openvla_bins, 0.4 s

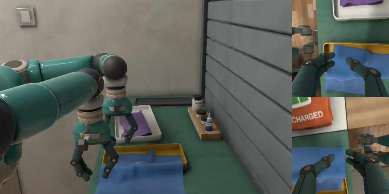R -126 193 712, 3 95 31, -100 1 6, 26, tips 0 -22 146, 12 21 147, -12 21 147. L -83 137 898, 4 95 32, 100 -5 2, 26, tips 0 22 145, 12 -21 147, -12 -21 146. Base. Camera 477, -3 -95 -31

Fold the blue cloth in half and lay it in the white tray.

128 139 138 128 128 128 54 128 128 128 128 128 128 128 128 128 123 134 131 128 138 131 50 128 127 128 128 129 128 128 129 128 128 128 128
